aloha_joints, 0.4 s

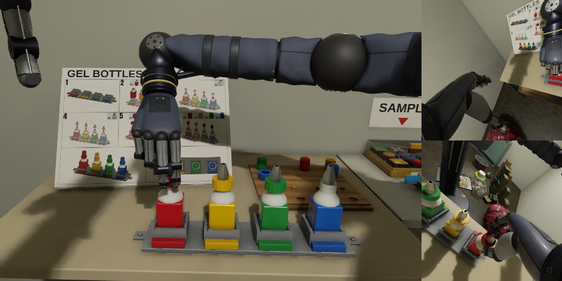R joints 87 4 -82 36 118 -101 -101, 585 -16 124, 0 0 -100, -74 68 0, 31, tips 15 23 125, 24 69 125, 6 69 126, -10 41 66, -21 39 59. L joints 100 53 -66 111 76 -97 53, 523 227 323, 0 0 -100, -100 0 0, 96, tips 15 12 123, 21 -106 124, 4 -106 125, -13 -107 122, -28 -104 102. Torso joints 587. Base. Camera 201 323 351, 62 -72 -31, -75 -66 2
[1.749, 0.925, -1.161, 1.929, 1.322, -1.690, 0.932, 1.00, 0.015, 0.012, 0.123, 0.021, -0.106, 0.124, 0.004, -0.106, 0.125, -0.013, -0.107, 0.122, -0.028, -0.104, 0.102, 1.511, 0.062, -1.425, 0.634, 2.057, -1.757, -1.761, 0.33, 0.015, 0.023, 0.125, 0.024, 0.069, 0.125, 0.006, 0.069, 0.126, -0.010, 0.041, 0.066, -0.021, 0.039, 0.059, 0.587, 0.000, 0.000, 0.000]

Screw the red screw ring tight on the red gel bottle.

[1.747, 0.925, -1.162, 1.933, 1.320, -1.689, 0.935, 1.00, 0.015, 0.012, 0.123, 0.021, -0.106, 0.124, 0.004, -0.106, 0.125, -0.013, -0.107, 0.122, -0.028, -0.104, 0.102, 1.499, 0.132, -1.421, 0.754, 2.068, -1.661, -1.621, 0.15, 0.016, 0.038, 0.121, 0.023, 0.064, 0.124, 0.006, 0.062, 0.123, -0.010, 0.041, 0.063, -0.021, 0.039, 0.056, 0.588, 0.000, 0.000, 0.000]
